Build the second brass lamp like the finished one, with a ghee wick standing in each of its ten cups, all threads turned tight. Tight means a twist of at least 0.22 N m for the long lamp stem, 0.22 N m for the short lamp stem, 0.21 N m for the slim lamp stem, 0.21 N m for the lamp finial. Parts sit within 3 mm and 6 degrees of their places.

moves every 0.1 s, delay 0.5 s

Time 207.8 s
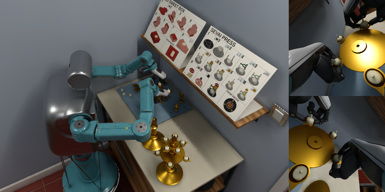C546 R526779504500600500594500533014t516526607i517567607m506544563e494747422 L524779544500600500404500529014t516474607i517434607m506455563e457778578

R498504457500495501500 L491504451499495500500e509475487
R498506459500495500500 L491506454499496500500e509477484
R497507462500495500500 L491507457499496500500e508479482
R497509468499496500500 L492509463499496500500e507484482
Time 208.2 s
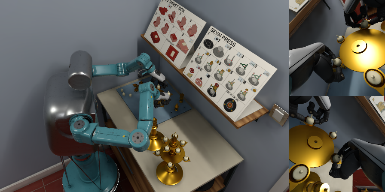C546 R525772486501600500592499539014t516526607i517567607m506544563e490747405 L521772526500600501402500521014t516474607i517434607m506455563e462767575

R498510476499496500500 L494510472e505492483
R498511487 L497510483500499500500
R499509495 L499508491
R499505500 L499505496
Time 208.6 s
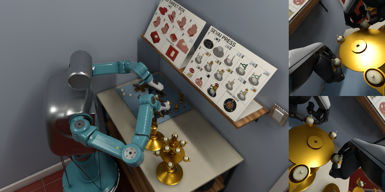C546 R524775468500600500589499546015t516526607i517567607m506545563e481751388 L517775507500600500401500514014t516474607i517434607m506455563e465758569

hold
hold
hold
R499499501 L499498498
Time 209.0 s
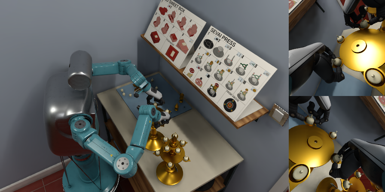C546 R523780459500600500587500550015t516526607i517567607m506545563e476753381 L515780498500600501401500511014t516474607i517434607m506455563e466758565

R499500501 L499500498
R499501501 L500501498
R499501502 L500501498t503485493i502513495
R499501502 L500501498
R499501502 L500500498
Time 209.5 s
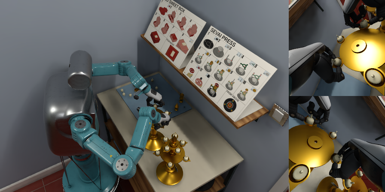C546 R523782458500600500587500550015t516526607i517567607m506545563e475753381 L515782497500600501401500511014t516474607i517434607m506455563e466758565

L500499498
R499499502
L499498498
hold
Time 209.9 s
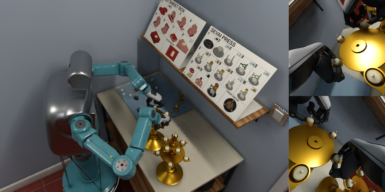C546 R523783458500600499587500549015t516526606i517567607m506545563e475754381 L515783497500600501401500511014t516474607i517434607m506455563e466759565

hold
L500498498
R499499502 L500499498499500500500
R499501502 L500501498
R499503502t503513493 L499503497
